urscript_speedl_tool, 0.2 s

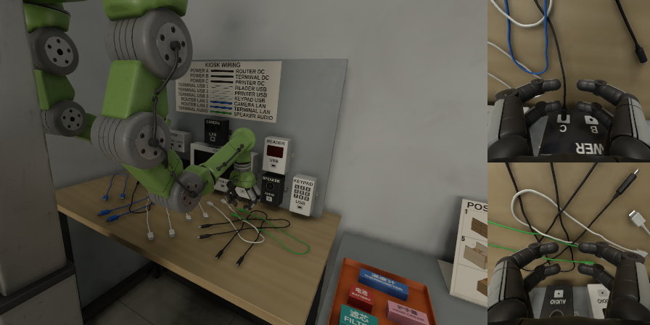R 22 404 814, 7 99 12, -87 0 49, 26, tips 18 -21 131, 18 21 131, -18 21 131, -18 -21 131. L -367 418 1137, 3 100 5, -89 0 45, 21, tips 19 18 131, 18 -19 131, -18 -19 131, -18 19 131. Base. Camera 1336, 2 28 96, 100 -6 0

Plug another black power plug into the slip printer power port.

speedl(in_tool([0.002, -0.001, -0.001, 0.00, 0.00, 0.00]), a=5) # right
rq_move(203) # right
set_thumb([0.000, 0.000, 0.000]) # right
set_index([0.000, 0.000, 0.000]) # right
set_middle([0.000, 0.000, 0.000]) # right
set_ring([0.000, 0.000, 0.000]) # right
speedl(in_tool([0.112, 0.142, 0.000, -0.06, 0.02, -1.10]), a=5) # left
rq_move(213) # left
set_thumb([0.000, 0.000, 0.000]) # left
set_index([0.000, 0.000, 0.000]) # left
set_middle([0.000, 0.000, 0.000]) # left
set_ring([0.000, 0.000, 0.000]) # left
set_base([0.000, 0.000, 0.00])
